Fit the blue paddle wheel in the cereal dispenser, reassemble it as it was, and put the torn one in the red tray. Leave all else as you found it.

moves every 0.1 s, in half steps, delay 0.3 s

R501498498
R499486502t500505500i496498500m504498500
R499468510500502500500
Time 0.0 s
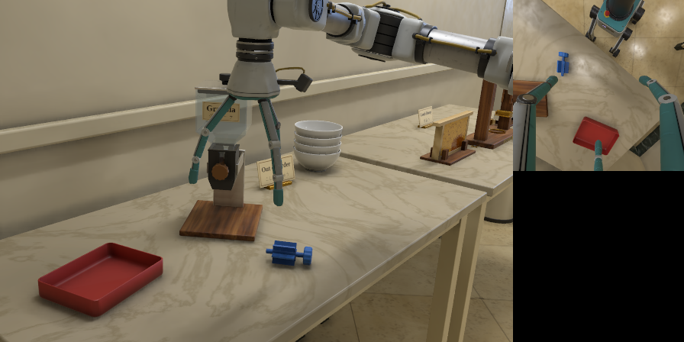C517 R497573478500600500447500415175t500404700i583548700m417548700e560514543

R495440532500508500500t500505500i496498500m504498500
R490416559500514500500t500504501i495497502m505497502e527436516
R483400591500520500500t500518504i478487505m522487505e539422523
R479394614500524500500t500504501i495497501m505497501e545420525
R477394629500528500500t500513502i484491503m516491503
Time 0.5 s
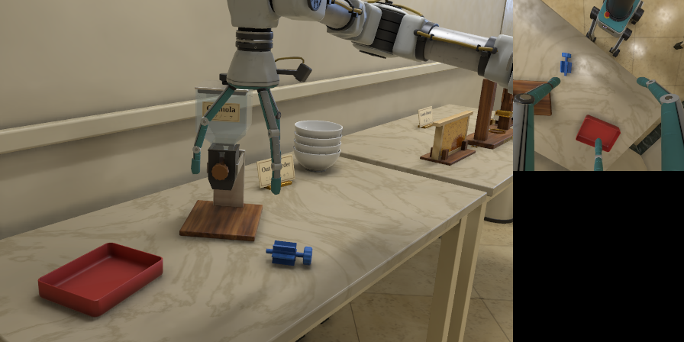C517 R496569480500600500446500416170t500409700i579546700m421546700e561512544

R475398636502530501500t500489497i513507496m487507496e544426514
R474402638502530501500e541418503
R475404643502530501500t500489497e538420496
R475408644502532501500
R474412648502532501500e508452479
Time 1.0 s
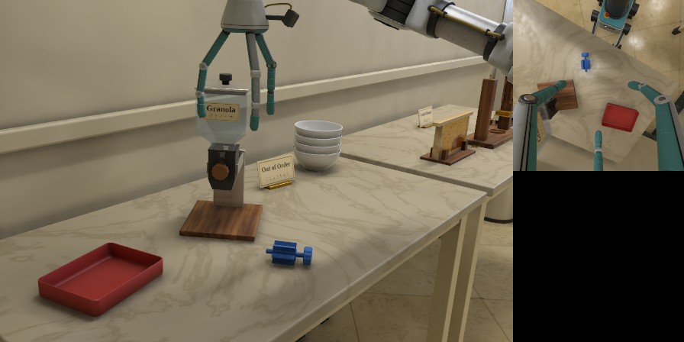C517 R491547505500600499431500428149t500417701i569540702m431540702e569497548

R471420650502532501500e494460467
R471428650502532501500e477470454
R476450641502530501500
R478480625502528501500
R485510591502522501500
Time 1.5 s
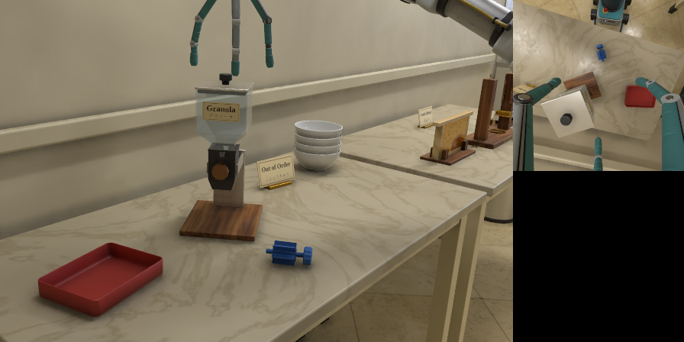C517 R485530536500600499417500445166t500411699i577544700m423544700e574484546

R491532554
R497536524
R500530506
hold
R501508496
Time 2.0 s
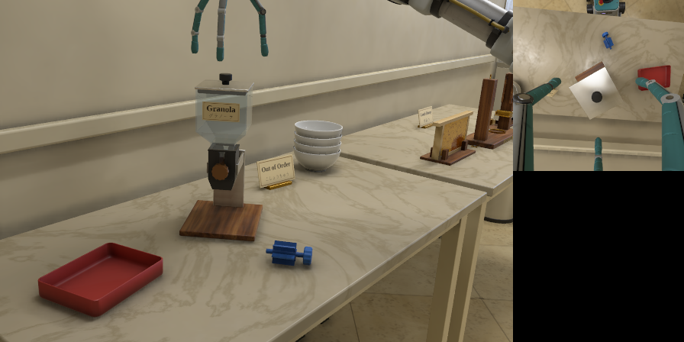C517 R481529557500600499409500459166t500411699i577544700m423544700e568484539

hold
hold
hold
R504498495
hold
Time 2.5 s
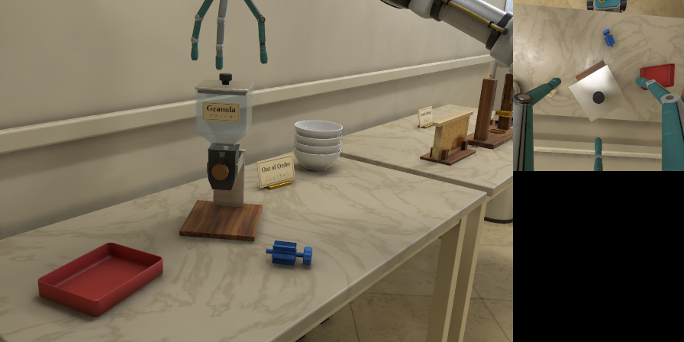C517 R481532558500600500409500459166t500411699i577544700m423544700e568486542

R503502497
R501516496
R501538496502500501500
R499564496e511526528
R501582498
R501592498
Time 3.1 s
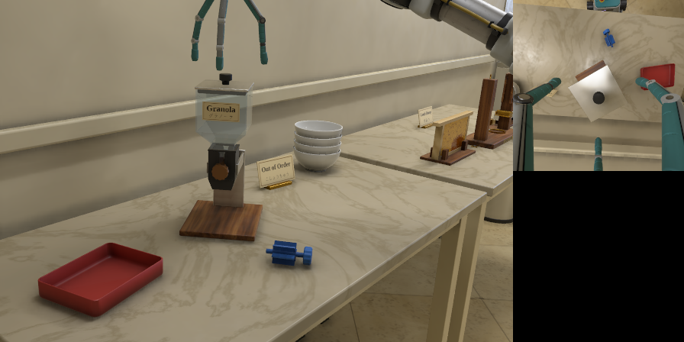C517 R481532558500600500409500459166t500411699i577544700m423544700e569487542

R501594498
R501580496
R503562497
R501536496
hold
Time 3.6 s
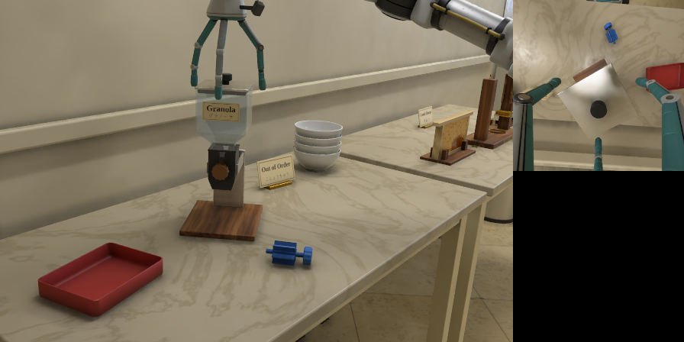C517 R481549558500600501409500459166t500411699i577544700m423544700e572493549

R501504496
hold
hold
hold
hold
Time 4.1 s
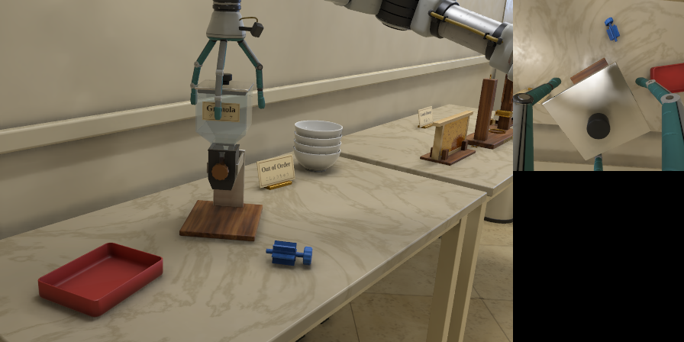C517 R481557558500600501409500459166t500411699i577544700m423544700e573497552

hold
R504494495
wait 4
Rt500503500i498499500m502499500
Rt500509500i493496500m507496500
Rt500512500i490494500m510494500
Rt500512500i490495500m510495500
Rt500512500i490495500m510495500
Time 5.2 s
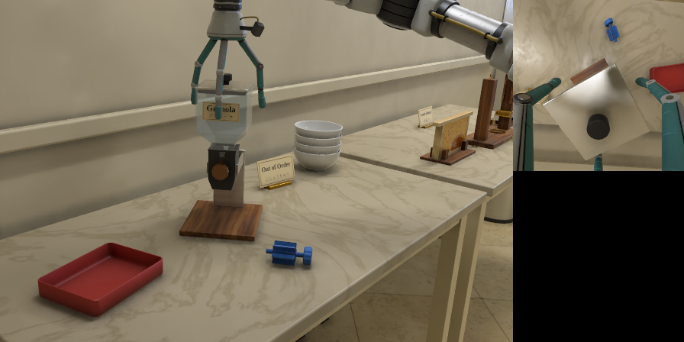C517 R481557558500600500409500459165t500411699i577544700m423544700e573497552

Rt500512500i490495500m510494500
Rt500512500i490494500m510494500
Rt500500501i490494500m510494500
Rt500502500i500499500m501499500
Rt500512501i490494501m513491501
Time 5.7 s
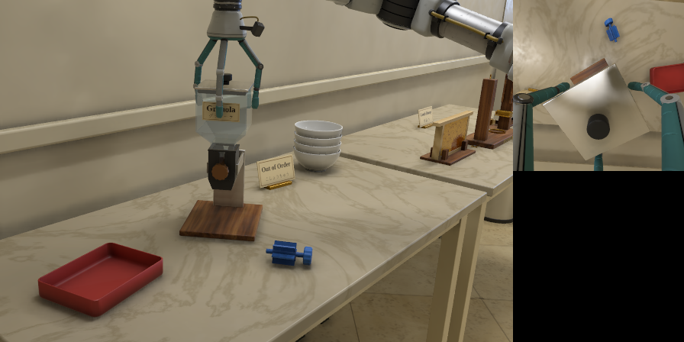C517 R481557558500600500409500459128t500431699i561535700m439535700e573497552

Rt500525499i478488499m524484500
Rt500531499i468482497m535478498
Ri471483497m535477498
Rt500528499m535475498
hold
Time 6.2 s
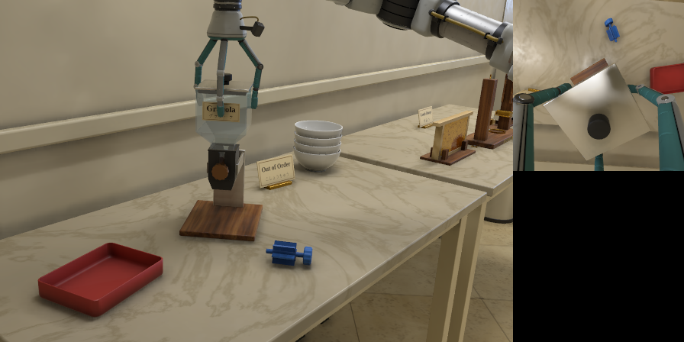C517 R481557558500600500409500459118t500433699i552530700m441535699e573497552

hold
R499484496e494492492
R501472496e495484488
R503452497m534474498
R513440499
R540442507
R573456520m533473497
R613484535
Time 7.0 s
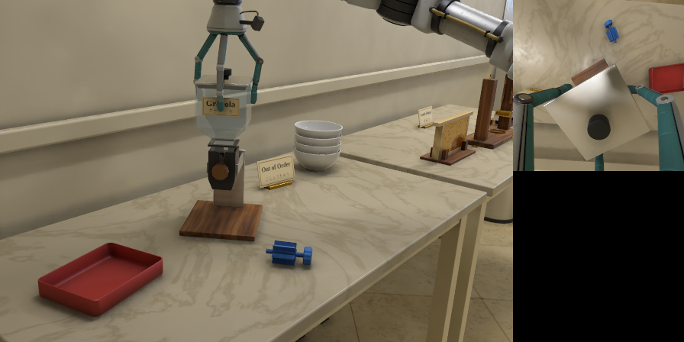C517 R481553558500600500409500459116t500435699i551530700m442536700e573495551

R639512545e630508592
R649544547e645524592
R645568544e640534580
R629594536e626552568
R608616530i473483497m533472498e607562555
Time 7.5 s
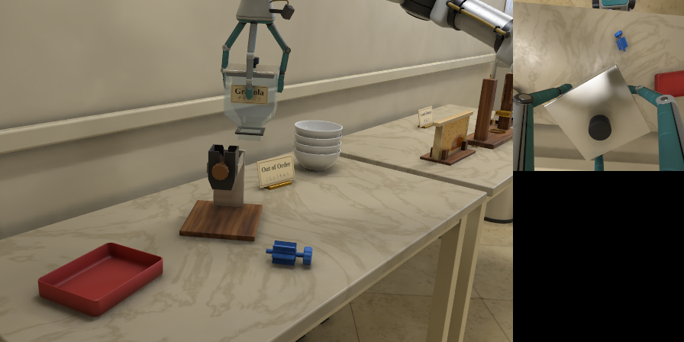C517 R499549564499600501409500459116t500435699i550530700m442536699e588492562

R583638521e586568542
R562650515e560570531
R542650507m532473498e537570523
R524636503e519562515
R513608499e510546509
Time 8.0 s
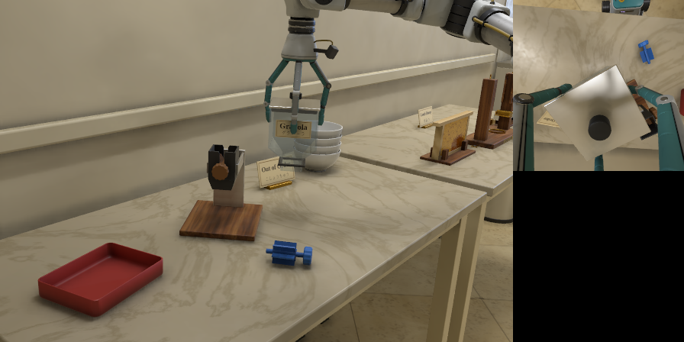C517 R523571572499600501409500459116t500434699i550530700m442535700e614502575

R507576498
R502544499
R503526497
Ri474483497m532472497
hold
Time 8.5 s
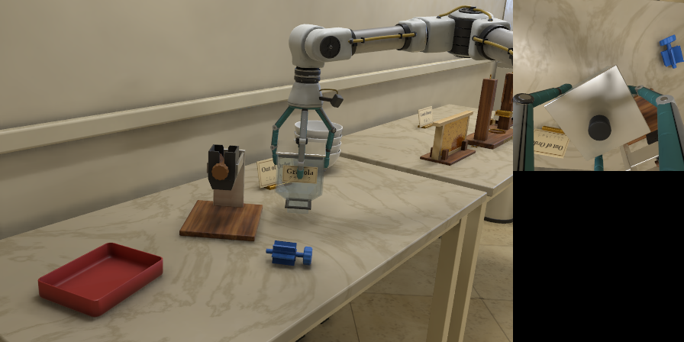C517 R527596573500600500409500459116t500435699i550530700m441535700e619513579

hold
hold
R499500498
R501504498
R501508498
R501510498
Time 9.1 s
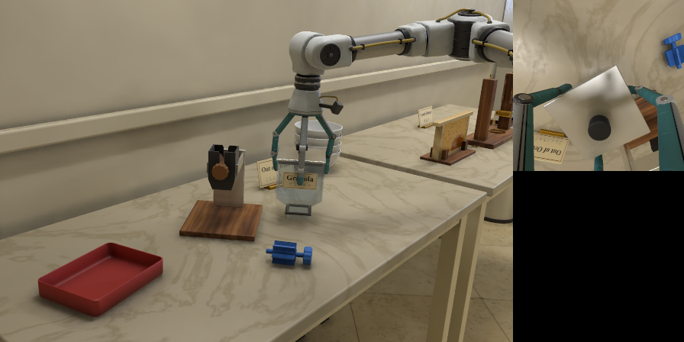C517 R527599573500600500409500459116t500434699i550530700m441535700e619514579

Rt499528499i476483497
hold
hold
R501498496t499521500i482488499m525480500
Rt500507500i494496500m508493501
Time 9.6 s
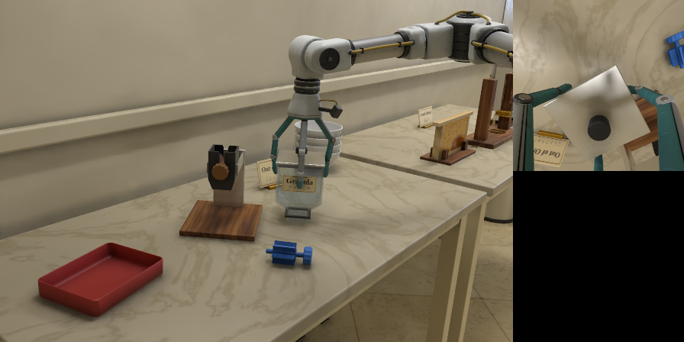C517 R527601573500600500409500459116t500434699i550530700m441535700e619515579

R501496496t500499500i501500500m499500500
R501492496t500499500i501501500m499501500
R501484496t500499500i502501500m499501500
R501470496t500499500i502501500m499501500
R501448496t500495500i506504500m496502500
R501428498t500490501i514508500m491505500
R501404498t500486501i518510500m487507500e505462495
R501394498t500487500i517509499m487507500
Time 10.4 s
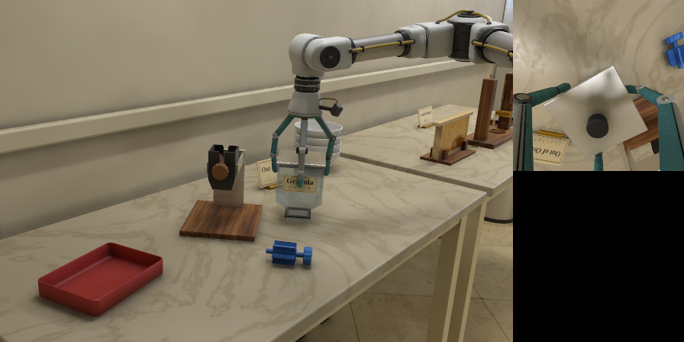C517 R527600573500600500409500459121t500431699i552531700m439536700e619515579

R501402496t500493500m493503500
R501426496m499500500
R501456496m503498500
hold
hold
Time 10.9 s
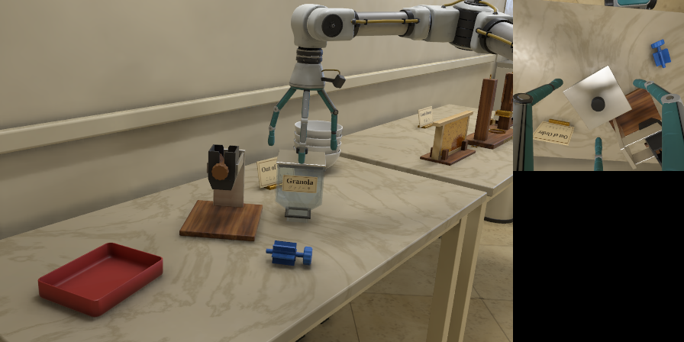C517 R527582573499600501409500459162t500414699i574543700m422545700e620508578

hold
hold
R494478492t500505500i495497500m504498500
R480458484t500511500i490494500m509495500
R446442462t500512500i489494500m510494500
R411440440t500511500i490494500m510495500
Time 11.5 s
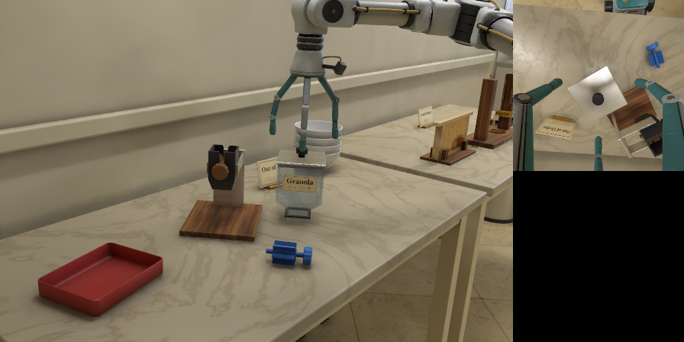C517 R527577573500600500409500459160t500414700i575543699m426543700e619506578

R379450419t500511500i489494500m510494500
R362464406t500512500i489494500m510494500e359470440
R354482399t500511500i489494500m510494500e354476428
R354494399t500512500i489493500m510494500e355486416
R362514406t500512500i490493500m510494500e364504415
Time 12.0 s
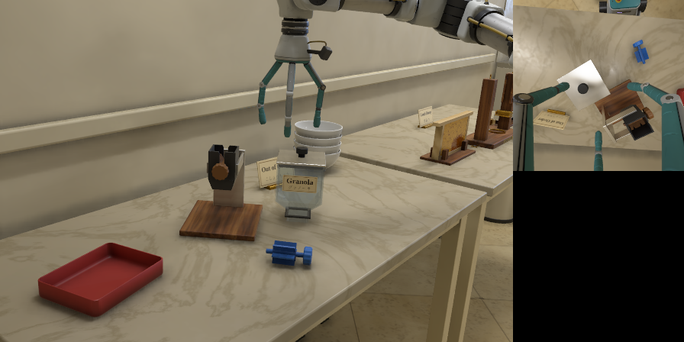C517 R518568567500600500409500459130t500428700i561536699m438536700e607502573

R379532419t500512500i490494500m510494500
R417546442t500512500i489494500m510494500
R451550466499500502500t500512500i489494500m510494500
R481540485t500512500i490494500m511494500
R495526495t500505500i496498500m510494500
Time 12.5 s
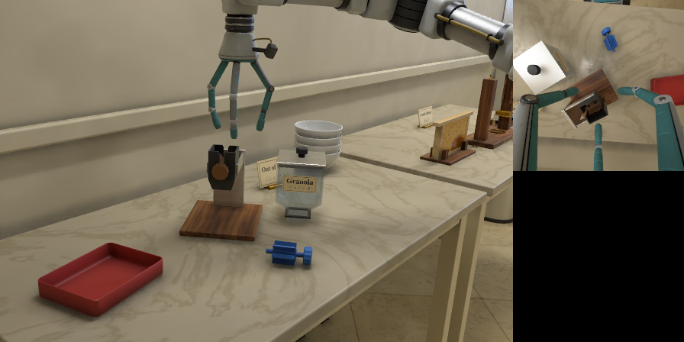C517 R489567548501600500409501459091t500448700i544525699m454526700e578499557

Rt500505500i496498500m505498500
R501504498t500502500i499499500m501500500
Rt500509498i490494498m508496498
Rt500502500i498499500m502499500
R501498496t500507498i492495498m509494498
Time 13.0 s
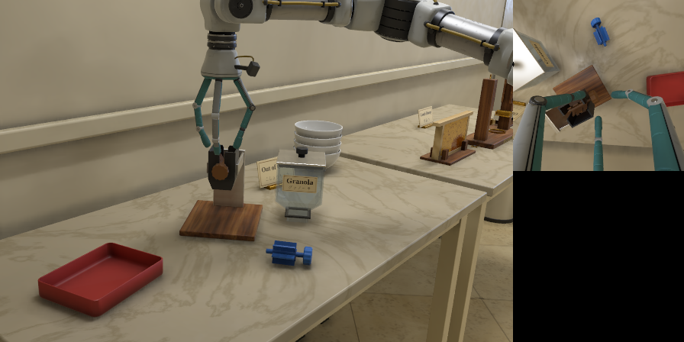C517 R480575543500600500409500459059t500464700i531518699m470517700e572504554

Rt500497501i504502501m497501501
R501506496i503502501
R501518498
R500536500
R500550500
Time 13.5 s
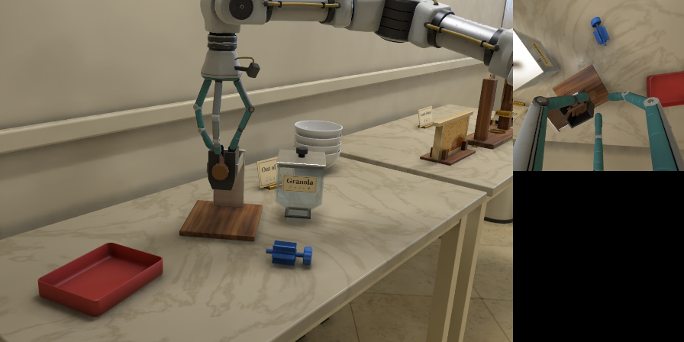C517 R480576543500600500409500459042t500472698i523513698m477513698e572504554

R501556498e495526503
R501554498
R501548498
R501540496
R501528498
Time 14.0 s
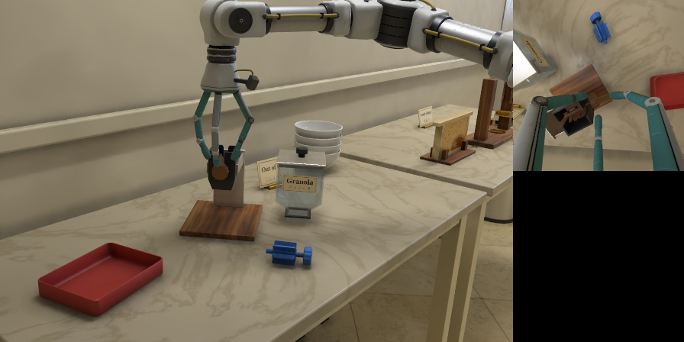C517 R480583543500600500409500459052t500468700i528516700m472516700e571508554

hold
hold
hold
hold
Rt500506500i495497500m505497500
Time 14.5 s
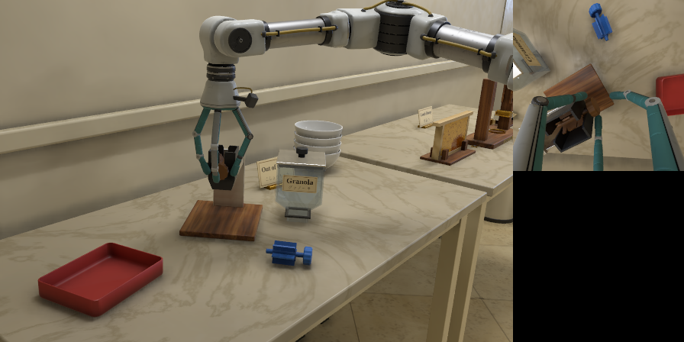C517 R480591543500600500409500459052t500468700i528516700m472516700e571511555

R501498496t500511500i490494500m510495500
Rt500512500i490494500m511494500
Rt500502499i497498499m503499499
Rt500508497i492495497m510493496
Rt500516494i483490493m520487492
Rt500520493i479488491m524484490
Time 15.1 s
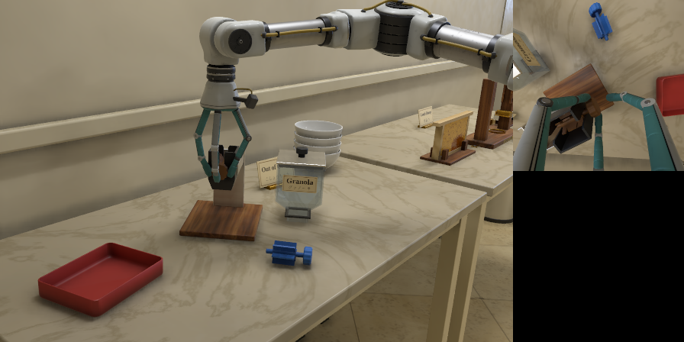C517 R480592543500600500409500459035t500476700i519511700m479513700e571511555

hold
Rt500521494i493496497m524481490
Ri494497498m523480490
Rm523479490
hold
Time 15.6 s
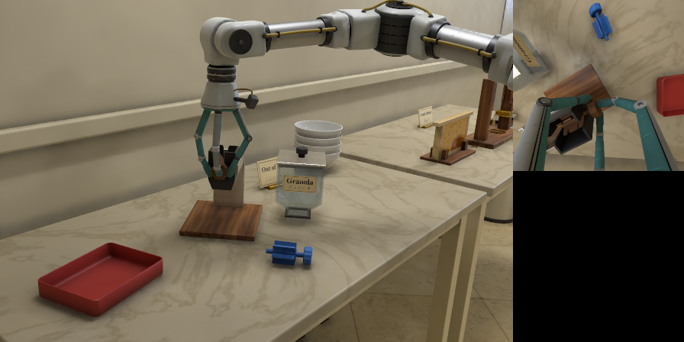C517 R480592543500600500409500459019t500478698i502501692m482514699e571511555

hold
R499490496511500499500t500520494m522478490
R499480496519500499500
R499462496521500500500m522477490
R499446496516500500500
R499434498m521476490
R499428498e495464486
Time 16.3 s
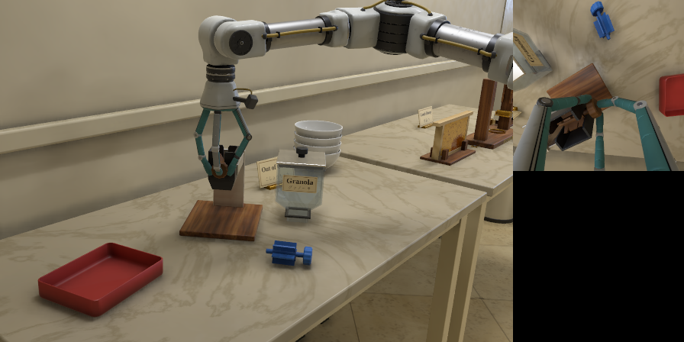C517 R480591543501600506409503460019t500478698i502501693m482514699e570510554

R496418493
R493410481500498500500m521475489
R476418452496496499500
R456434419494496498500i495498498m520474489
R436462385492494500500e432494417
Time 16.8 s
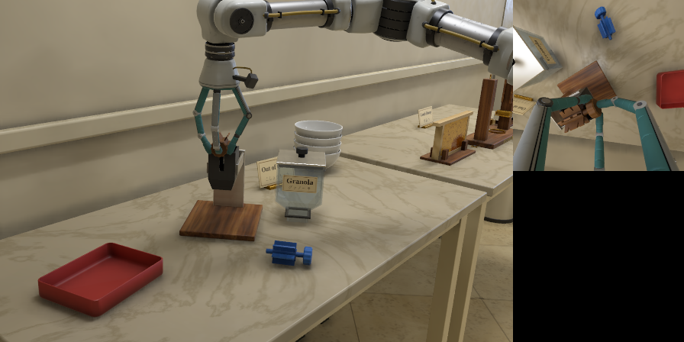C517 R479577543501599511408505460019t500478698i502501693m481513699e570503552

R424484363490494499500e422506398
R423500356489492501500e424516394
R426508363489494501500e427524389
R441510390491494502500e443522405
R458508418493496502500i496499499m520473489
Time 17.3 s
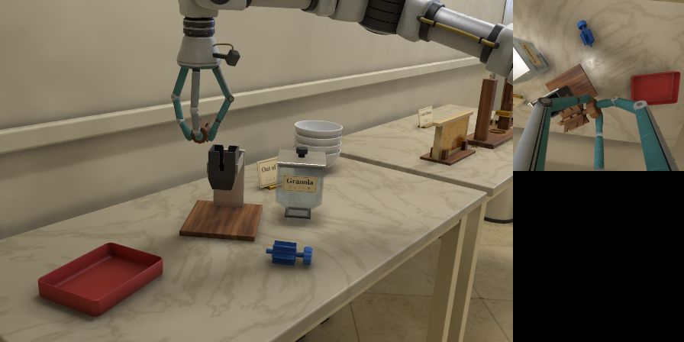C517 R469568524501600506410503457019t500478698i501501693m481513699e561499539

R477502454
hold
R498498493
hold
hold
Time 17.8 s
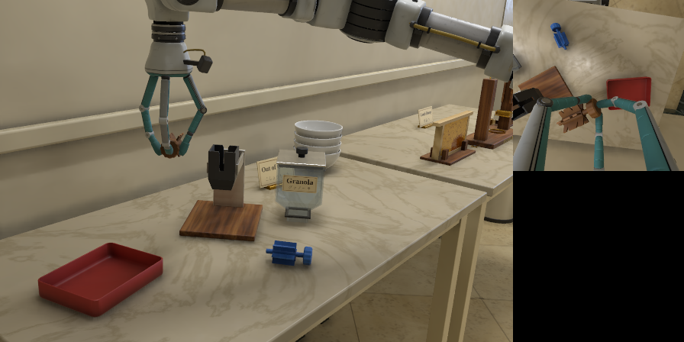C517 R458570505500600500411500454019t500478698i501501693m481513699e550502522

hold
Ri497500499m520472489 B501504500
B503515500
B506530500
B509545500
B512555500
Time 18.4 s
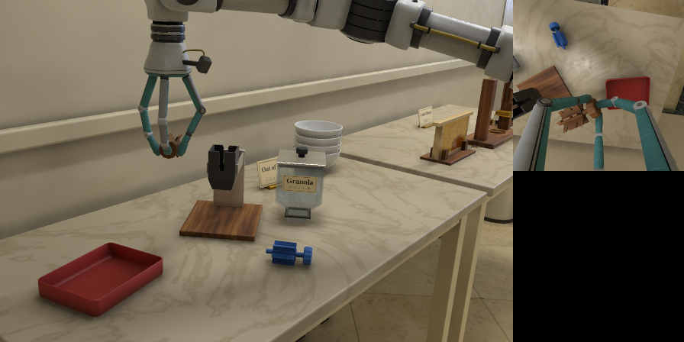C517 R458570505500600500412500453019t500478698i501502693m480512699e549503521

B513558500
B512555500
B510547500
B508535500
Ri498499499m522474488 B505519500
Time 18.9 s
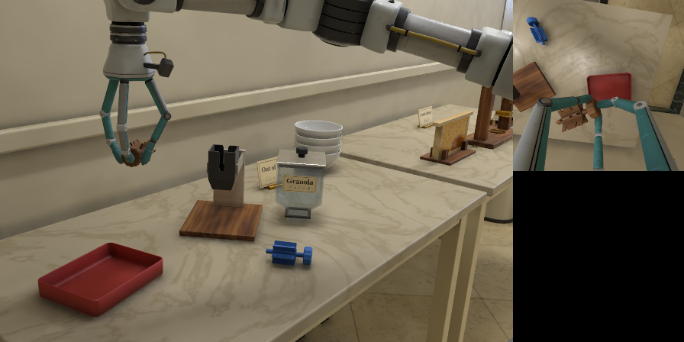C517 R441570487500600500412500453019t500478698i501502693m479512699e532503501

hold
hold
hold
Rt499519495i499499500
hold
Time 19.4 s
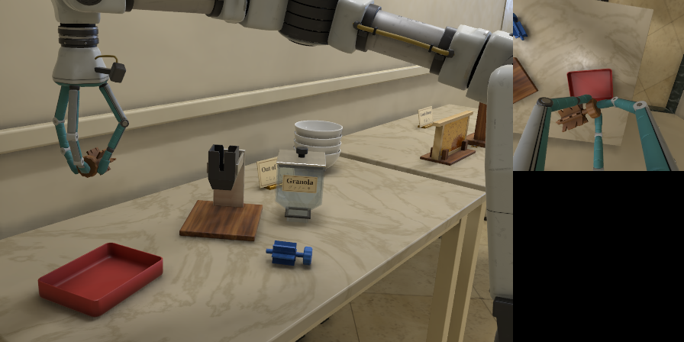C517 R429570475500600501412501453019t500478698i501502693m479512699e522503494

hold
hold
hold
hold
hold
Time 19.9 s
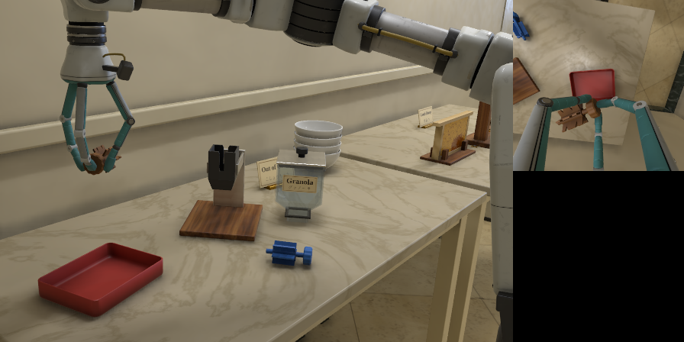C517 R430570477500600500412500453019t500478699i501501693m480512699e521503493

R503514497 B500500500
R501536496
R501570496
R501598498
R501618498e493562511
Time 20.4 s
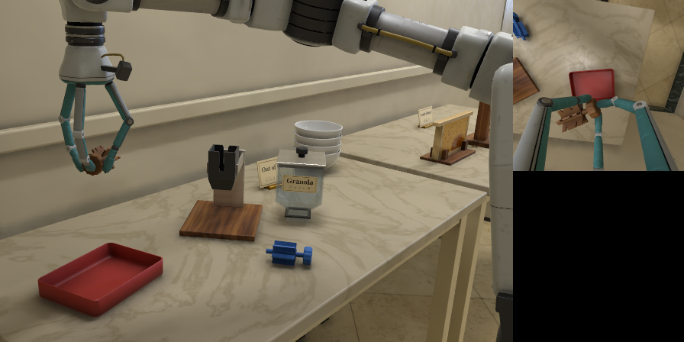C517 R430570476500600500411500453019t500478699i501501693m480512699e521503493

R501628496e492566506
R501630496e491568502
R501632496e492572498
R502630499t499520494i500499499m522475488e491574493
R502622499e494572490
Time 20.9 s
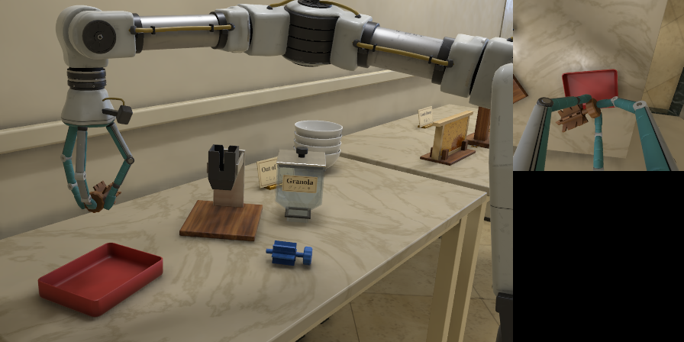C517 R430589476500600500411500454019t500478699i501501693m480512699e521513495

R502600499e494562486
R503576497e494550486
R501552496e495536486
R501534498e495526488
R501518498e497516489
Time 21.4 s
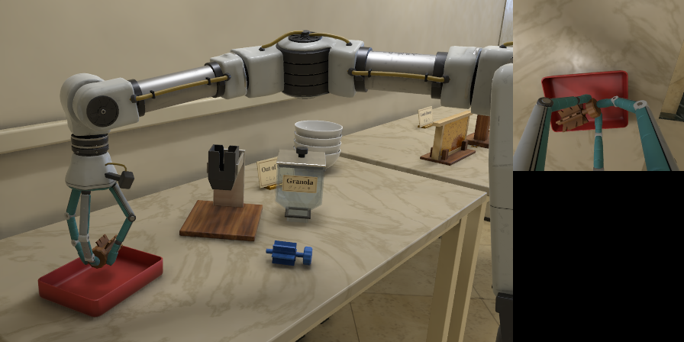C517 R430615476500600500411500453020t500478699i502501693m480512699e519526495

hold
hold
hold
R502500499
Rt499520494i499500500
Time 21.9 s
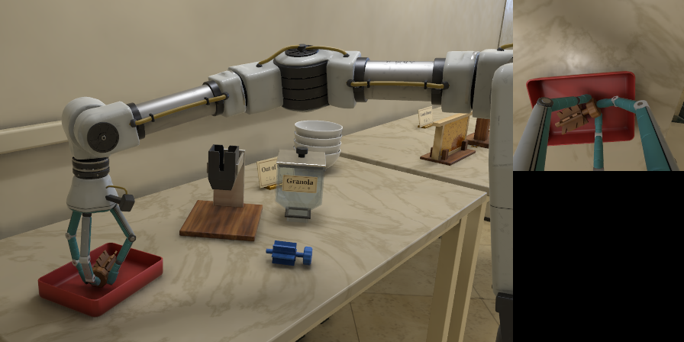C517 R430623476500600500412500453020t500478699i502501693m480512699e519531494

hold
hold
R502498499
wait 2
Rt499510498i499500500m512488496
R502496499t500499500i499500500m500500501
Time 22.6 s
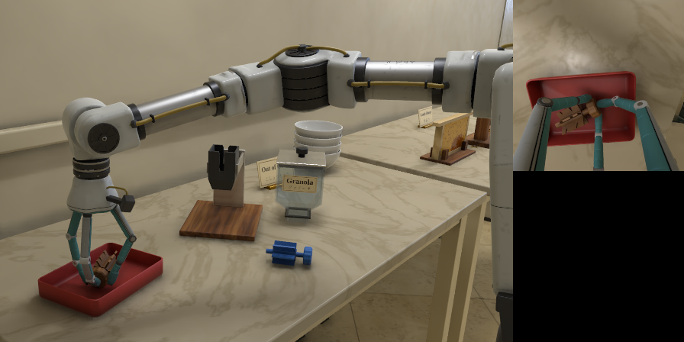C517 R430623476500600500412500453020t500478699i503502693m480512699e519531494

Ri501500500m499500500
R502492499t500499500i502501500m498500500
R501480496t500499500i503501500m498500499
R503462497t500498499i503502500m498500499
R505432497500498500500t500490500i515509503m492503500
R512410501500496500500i519511504m493503500
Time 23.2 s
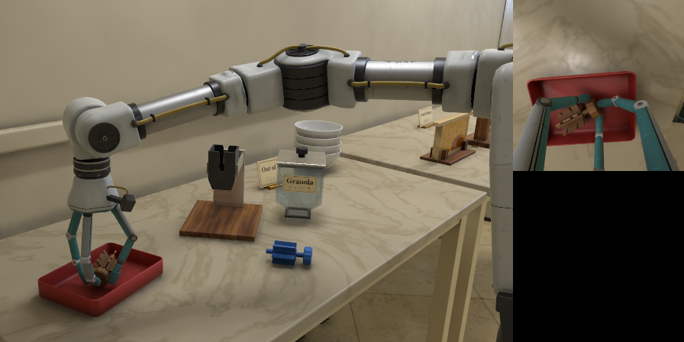C517 R430623477500600500411500453024t500475699i503502693m479514700e519531494

R542402512500482500500t500494501i517510505e531438560
R580410524500468500500t500500501i510506503m500500501e556432598
R620428539500452500500t500502500i505503502m501499500e585436629
R646448549501444498500e607450638
R662464553501438498500t500501500e617466632
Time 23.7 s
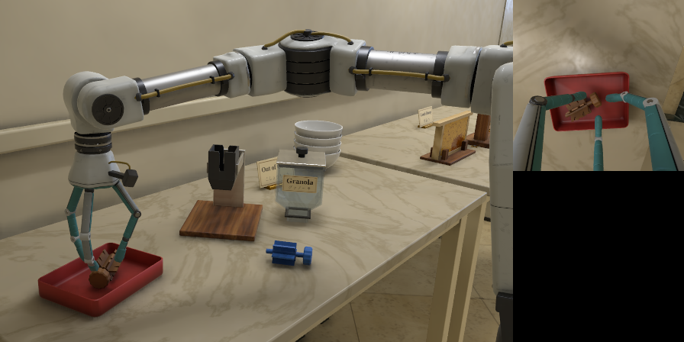C517 R432611477499600500413500451050t500466699i522513697m471517699e521523499

R666476552499434498500i501500500e626474622
R668482553499432498500
R666484552499432498500
R668484553501434496500
R666486552501434496500
